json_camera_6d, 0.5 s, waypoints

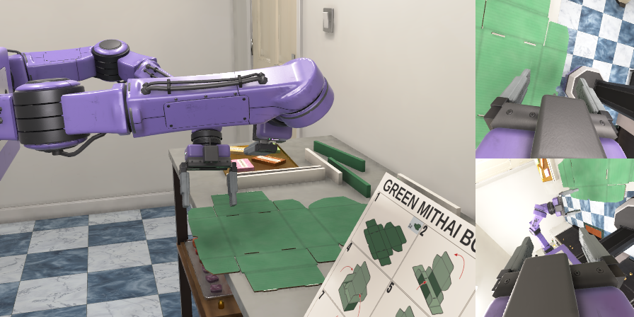R 29 -64 992, -25 11 96, -6 99 -13, 94. L -61 93 1291, 6 97 -22, -97 0 -25, 94. Base. Camera 539, -3 -96 -27
{"right": {"position": [0.029, -0.064, 0.992], "rotation": [0.966, 0.088, 0.245, -0.056, 0.990, -0.132], "gripper": 0.094}, "left": {"position": [-0.061, 0.093, 1.291], "rotation": [0.239, -0.231, -0.943, -0.969, 0.002, -0.246], "gripper": 0.094}, "base": [0.000, 0.000, 0.000]}

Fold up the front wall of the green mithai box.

{"right": {"position": [0.029, -0.064, 0.992], "rotation": [0.966, 0.088, 0.244, -0.056, 0.990, -0.132], "gripper": 0.094}, "left": {"position": [-0.051, 0.086, 1.354], "rotation": [0.170, 0.025, -0.985, -0.983, 0.076, -0.168], "gripper": 0.094}, "base": [0.000, 0.000, 0.000]}
